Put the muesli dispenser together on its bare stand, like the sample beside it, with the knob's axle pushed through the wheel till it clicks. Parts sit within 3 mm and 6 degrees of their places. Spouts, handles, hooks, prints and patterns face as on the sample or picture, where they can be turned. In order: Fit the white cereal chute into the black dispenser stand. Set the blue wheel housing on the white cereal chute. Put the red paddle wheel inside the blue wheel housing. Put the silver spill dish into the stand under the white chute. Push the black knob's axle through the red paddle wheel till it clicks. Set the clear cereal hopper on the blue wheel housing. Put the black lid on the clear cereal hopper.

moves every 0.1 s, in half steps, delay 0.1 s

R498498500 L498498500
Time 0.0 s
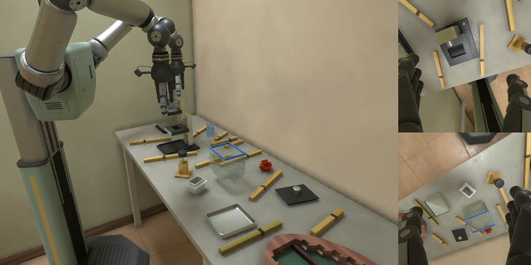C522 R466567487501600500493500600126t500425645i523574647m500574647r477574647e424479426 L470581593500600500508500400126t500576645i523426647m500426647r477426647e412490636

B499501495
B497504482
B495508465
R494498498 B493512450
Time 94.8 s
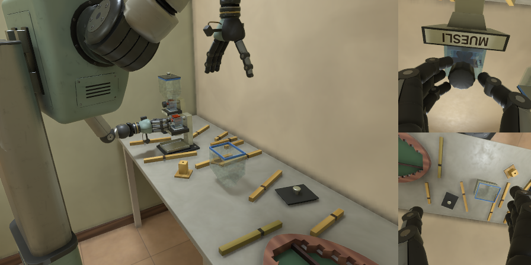C522 R522534461500600501431500572126t500425645i523574647m500574647r477574647e528446387 L449624594589498546454501589052t500532644i523471646m500462647r477469646e362561531

Lt500512501i500489501m500489500r500489500
Lt500512500i500489500m500489500r500489500
Lt500513500i500489500m500488500r500488500
Lt500513500i500489500m500488500r500488500
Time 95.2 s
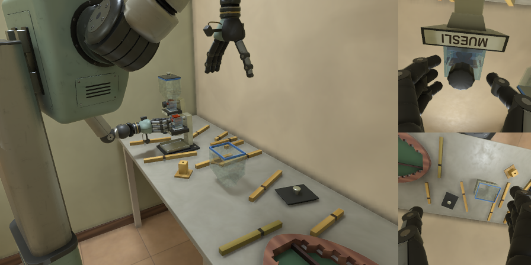C522 R522534461500600501431500572126t500425645i523574647m500574647r477574647e528446387 L449624594589499546454501589078t500545645i523455647m500449647r477455647e362562531

Lt500513500i500488500m500488500r500488500
Lt500513500i500488500m500489500r500488500
Lt500512500i500488500m500489500r500489500
Lt500510500r500492500
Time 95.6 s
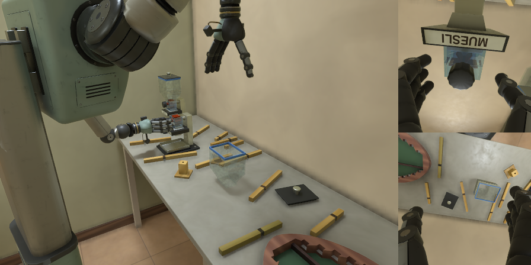C522 R522534461500600501431500572126t500425645i523574647m500574647r477574647e528446387 L449624594589499546454501589107t500559645i523441647m500434647r477441647e362562531

Lm500498500
Lm500502500
Lm500503500
L484498488m500502500
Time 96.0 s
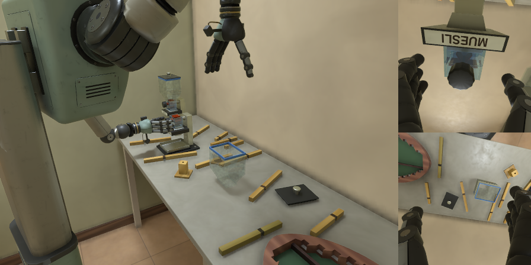C522 R522534461500600501431500572126t500425645i523574647m500574647r477574647e528446387 L449624594589499546454501589122t500568645i523433647m500429647r477433647e362562531

L462498477m500502500
L443498465502500506500m500502500
L433498453504500512500
L443494443508502520500t500499500
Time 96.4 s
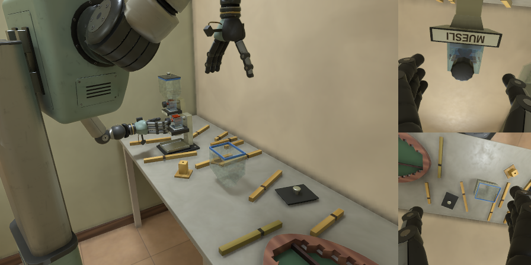C522 R522534461500600501431500572126t500425645i523574647m500574647r477574647e528446387 L442625590589500546454500589120t500569645i523433647m500432647r477433647e355559531

L461490437509502528500
L487486436511502532500
L507484430513504534500
L527482433511506534500
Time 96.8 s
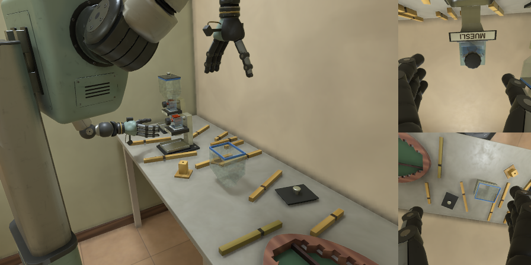C522 R522534461500600501431500572126t500425645i523574647m500574647r477574647e528446387 L433623577588515546456486589118t500568645i523433647m500432647r477433647e342545534

L537482437511508534500
L547482439511510534500
L551482443509510534500
L555482449509510534500e512478516
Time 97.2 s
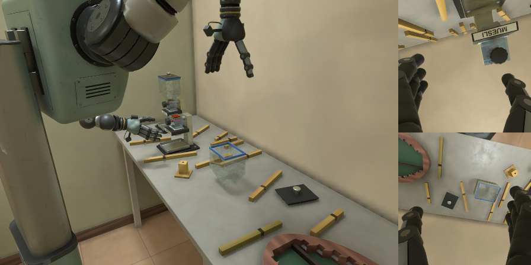C522 R522534461500600501431500572126t500425645i523574647m500574647r477574647e528446387 L441621564584534543467468589118t500568645i523433647m500432647r477433647e338535537

L557484451509512534500e520484518
L561484451509514534500
L561486451507514534500
L563486453507516532500
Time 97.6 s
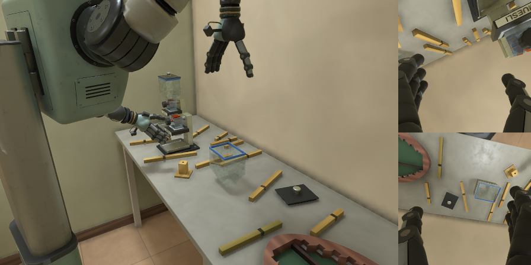C522 R522534461500600501431500572126t500425645i523574647m500574647r477574647e528446387 L453618553576552539485456588118t500568645i523433647m500432647r477433647e342531540

L563486457507516532500
L563488455505516532500
L563488455503518532500
L563490457503518532500
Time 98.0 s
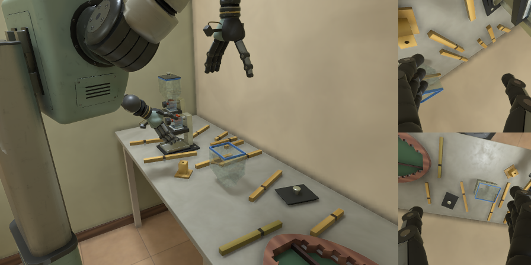C522 R522534461500600501431500572126t500425645i523574647m500574647r477574647e528446387 L467616544566567533507450586118t500568645i523433647m500432647r477433647e352533545

L563490459503520534500e616500526
L561492459503520534500
L561490459501520532500
L561492457501522532500
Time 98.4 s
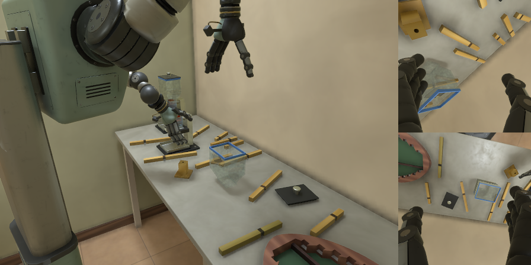C522 R522534461500600501431500572126t500425645i523574647m500574647r477574647e528446387 L480614535554580527531452582118t500568645i523433647m500432647r477433647e374533550

L561492459501524532500
L561492459499524532500
L563494459497524532500
L563494459497524530500
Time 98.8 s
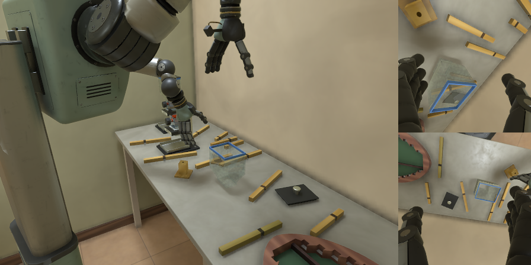C522 R522534461500600501431500572126t500425645i523574647m500574647r477574647e528446387 L494612527539590519554461574118t500568645i523433647m500432647r477433647e402532548

L563494457497524528500e621470454
L561496455495524528500e619454448
L561498457494526526500e617444438
L561498459494526524500e607456426
